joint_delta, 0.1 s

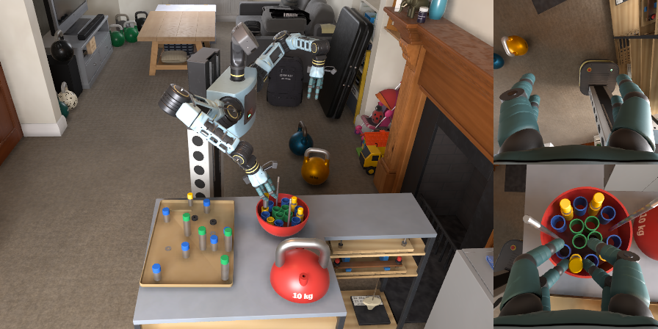R joints 40 138 -66 138 125 -29 57, 320 -409 154, 46 19 -87, 38 -92 0, 32, tips 19 -24 131, 19 24 131, -19 16 132, -19 -17 132. L joints 150 67 -124 119 119 -99 138, 367 272 306, 0 0 -100, 0 -100 0, 112, tips 19 66 131, 19 -66 131, -19 -66 131, -19 66 131. Torso joints 571. Base. Camera 601 -1674 1158, -24 80 -56, 95 30 2

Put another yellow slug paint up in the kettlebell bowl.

R500500498500499501499499t500500500i500500500m500488496r500511496 B500500500
